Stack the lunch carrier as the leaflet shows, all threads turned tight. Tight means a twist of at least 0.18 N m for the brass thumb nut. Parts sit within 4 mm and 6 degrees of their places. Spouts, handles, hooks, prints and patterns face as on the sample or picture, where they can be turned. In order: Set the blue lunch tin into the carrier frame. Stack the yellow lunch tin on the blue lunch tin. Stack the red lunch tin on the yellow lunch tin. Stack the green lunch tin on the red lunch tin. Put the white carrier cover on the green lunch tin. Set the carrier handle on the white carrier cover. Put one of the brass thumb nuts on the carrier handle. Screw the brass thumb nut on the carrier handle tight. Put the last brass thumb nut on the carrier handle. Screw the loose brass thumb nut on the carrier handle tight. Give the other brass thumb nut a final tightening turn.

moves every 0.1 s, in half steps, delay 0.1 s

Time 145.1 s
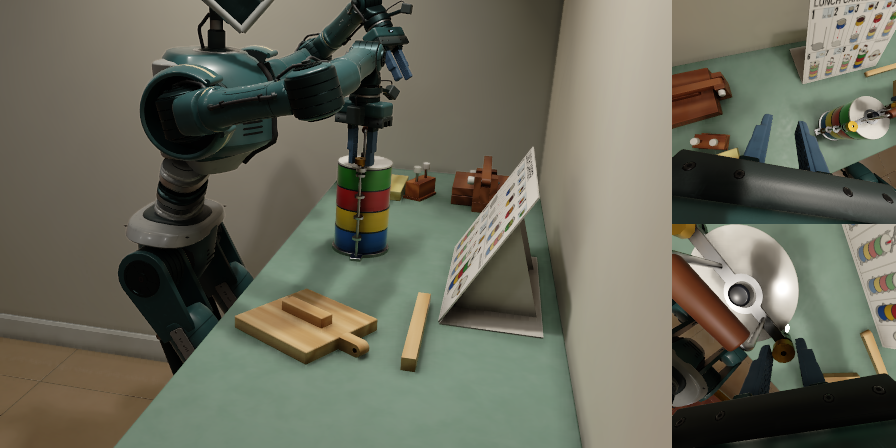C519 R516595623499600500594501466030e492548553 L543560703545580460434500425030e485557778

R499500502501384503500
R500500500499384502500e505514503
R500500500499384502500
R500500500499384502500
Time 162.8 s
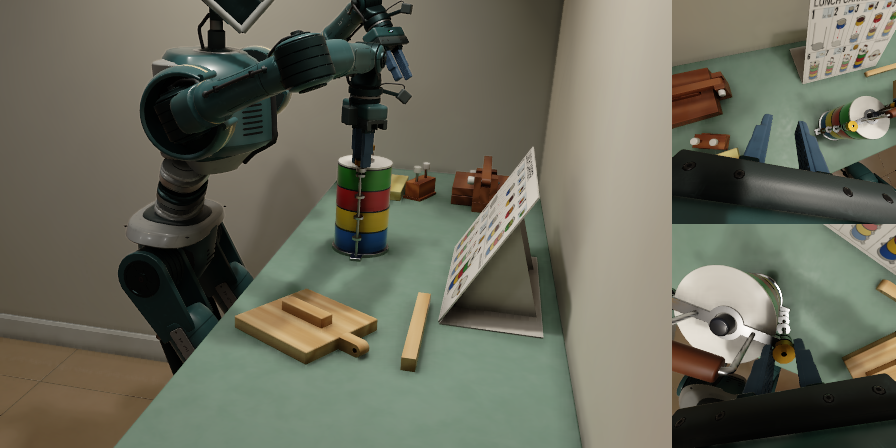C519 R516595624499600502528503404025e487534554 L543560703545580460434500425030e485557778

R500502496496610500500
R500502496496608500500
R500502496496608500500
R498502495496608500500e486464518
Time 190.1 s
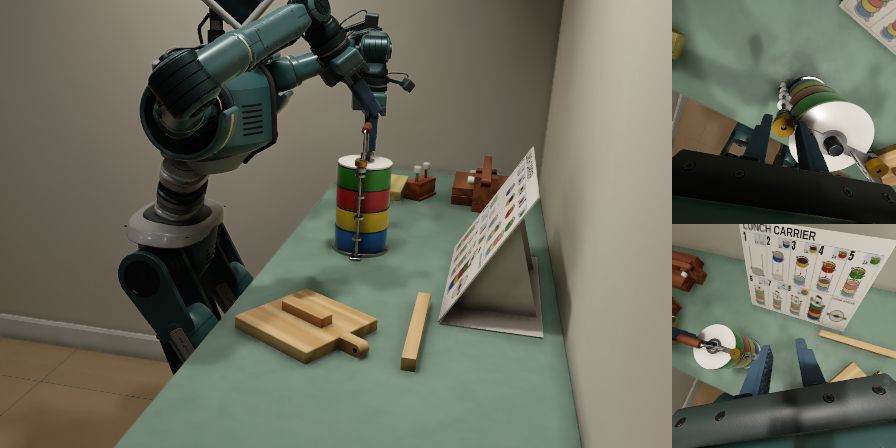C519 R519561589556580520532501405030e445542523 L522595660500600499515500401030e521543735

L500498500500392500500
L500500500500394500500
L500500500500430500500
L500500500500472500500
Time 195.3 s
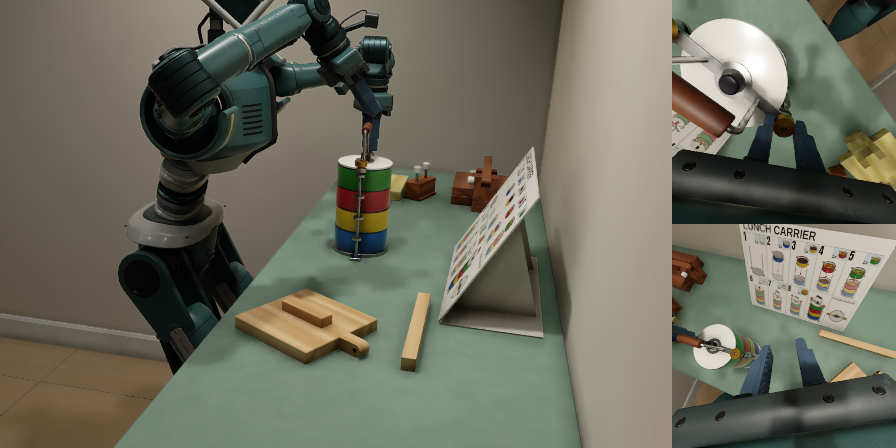C519 R519561589556580520532501405030e445542523 L522595660500600500461500592025e526557733

hold
hold
L500500500500524500500e495480504
L500500500500552500500
L500500500500566500500
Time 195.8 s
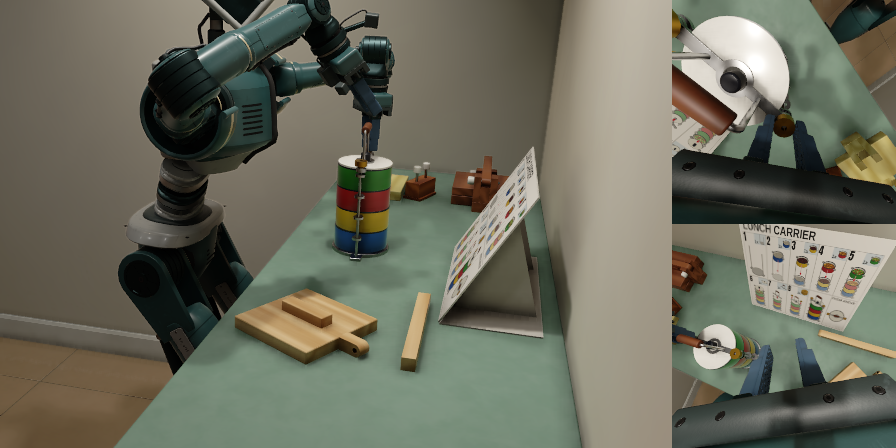C519 R519561589556580520532501405030e445542523 L522595660500600500466500594025e525555734

L500500500500564500500
L500500500500544500500
L498500499500522500500e499496502
hold
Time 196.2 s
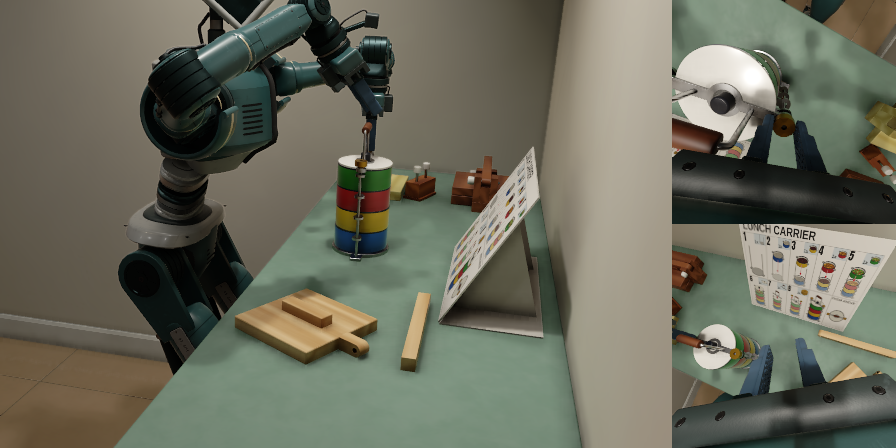C519 R519561589556580520532501405030e445542523 L522595660500600500503500600026e525556734

hold
L500500500500538500500
L500500500500566500500
L499500502500554500500
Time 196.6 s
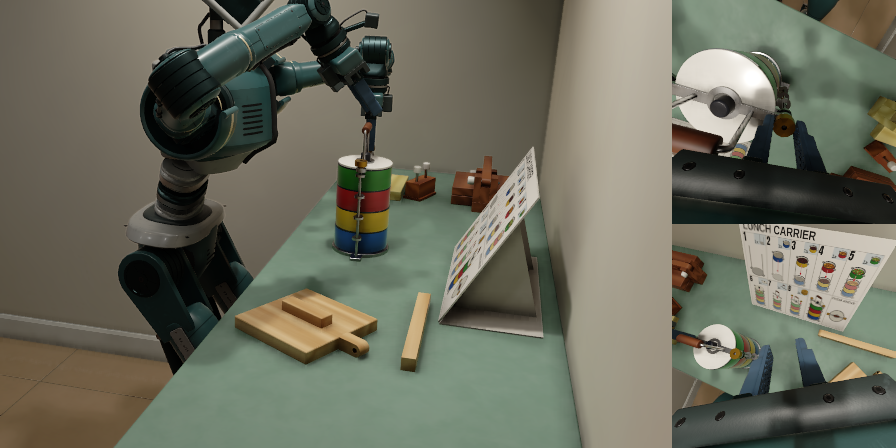C519 R519561589556580520532501405030e445542523 L522595660500600500512500599026e525555734

hold
hold
hold
L499500502502502501510
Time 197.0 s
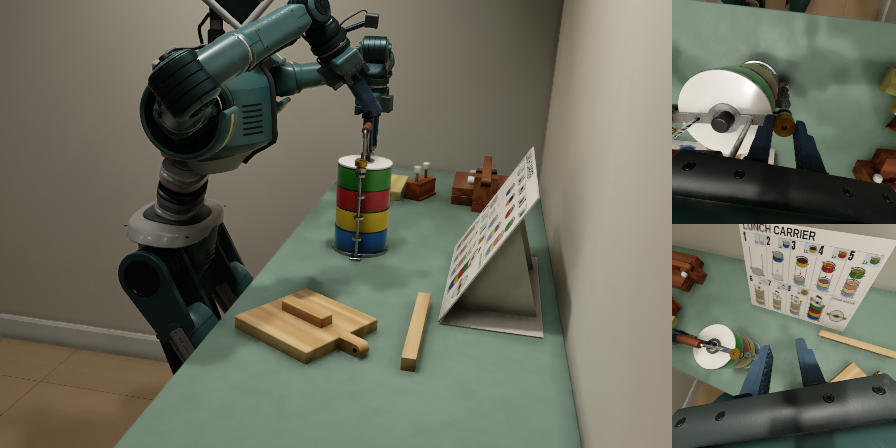C519 R519561589556580520532501405030e445542523 L522595660500600499534500594025e525556734

L499500502502500501505
L500496500500498500500e497488501
L500490500e495480504
L502480501e493470505
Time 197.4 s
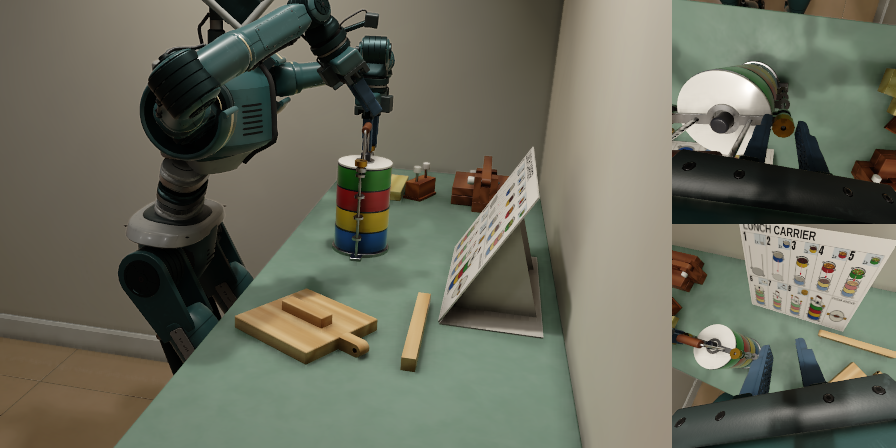C519 R519561589556580520532501405030e445542523 L522594660500600500533500594030e525554734

L500470504e493472505
L501456512e491472509
L502442519497500496500e483462520
L501434530494500490500e471454539
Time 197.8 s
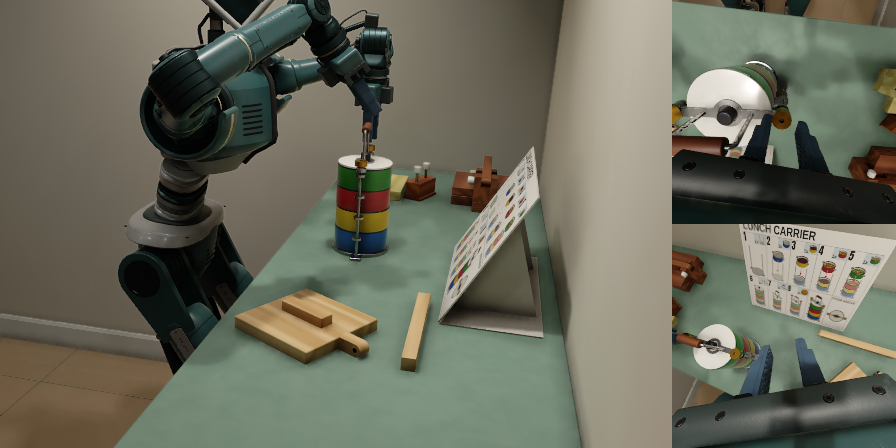C519 R519561589556580520532501405030e445542523 L522587662500600500533500594030e523548736

L494434537489500486500e463460551
L490442545484500478500
L487452547482500475500
L484462553479500471500
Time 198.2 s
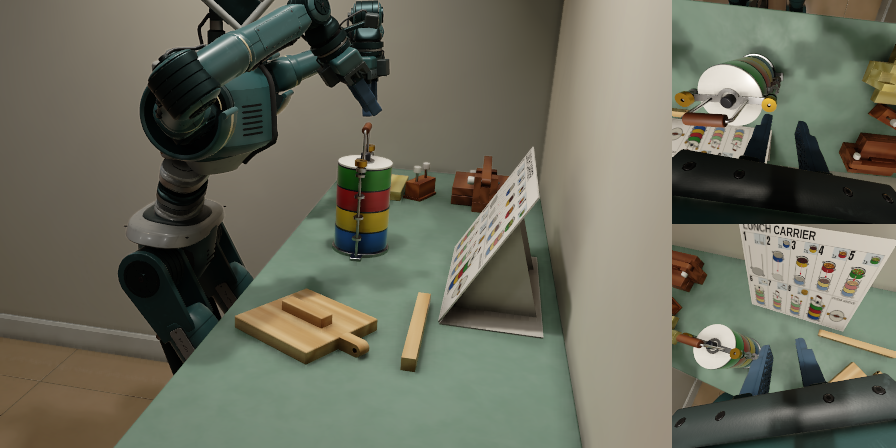C519 R519561589556580520532501405030e445542523 L521575669510599492533504594030e517542745

L483470554479500471525
L483478550481500472500
L484484544485500477500
L489490530490500484500
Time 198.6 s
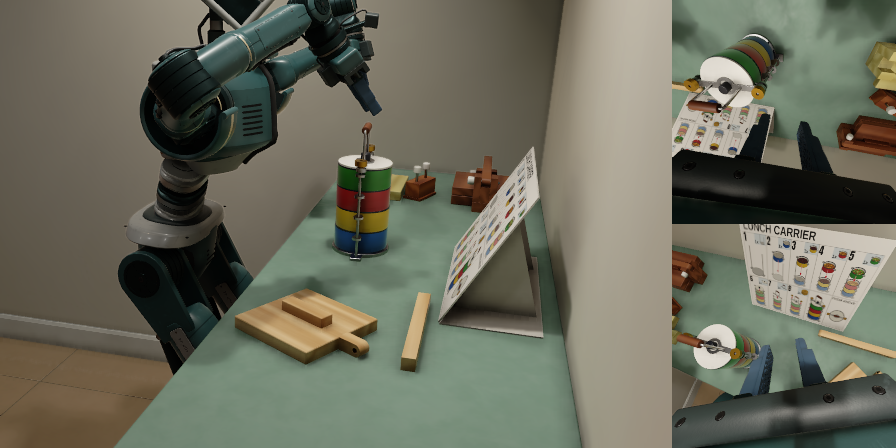C519 R519561589556580520532501405030e445542523 L517568680533592477535511593044e502547764

L494494520494500490500
L497498510
L498498504498500499500
L500500500
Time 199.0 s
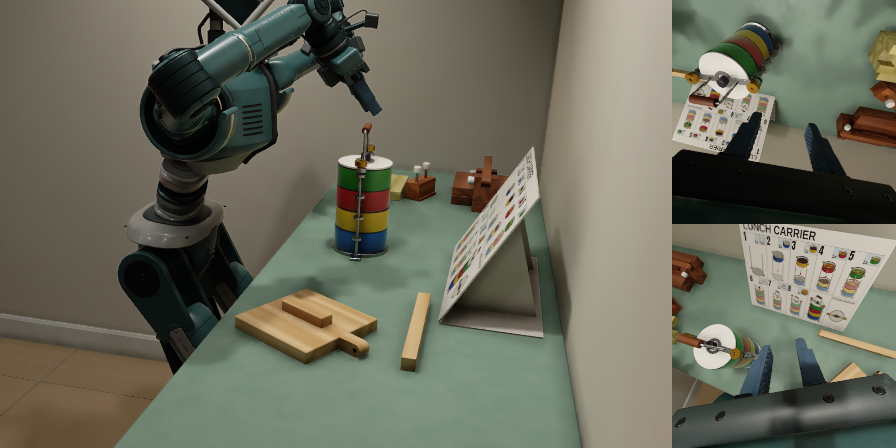C519 R519561589556580520532501405030e445542523 L516567684539588473536513593055e498549768

hold
hold
hold
hold
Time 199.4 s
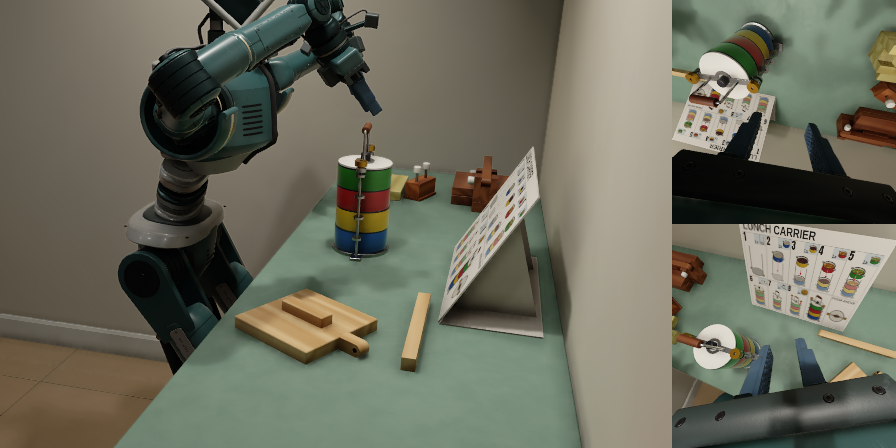C519 R519561589556580520532501405030e445542523 L516567684539588473536513592055e498549768

hold
hold
hold
hold
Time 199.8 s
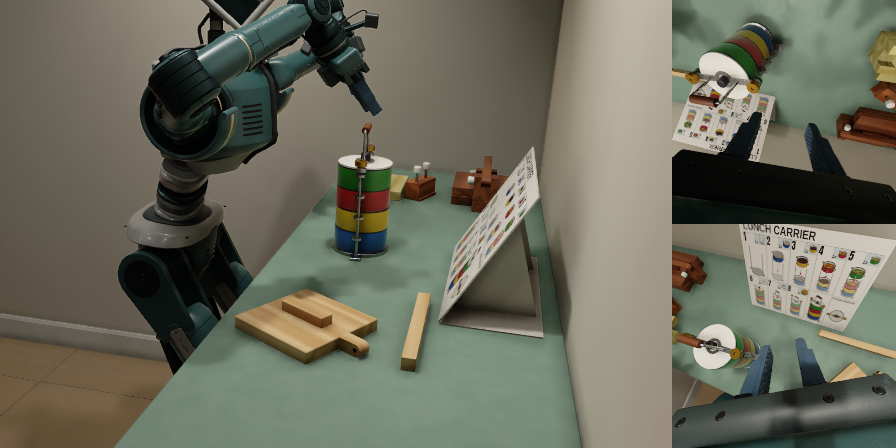C519 R519561589556580520532501405030e445542523 L516567684539588473536513593055e498549768

done
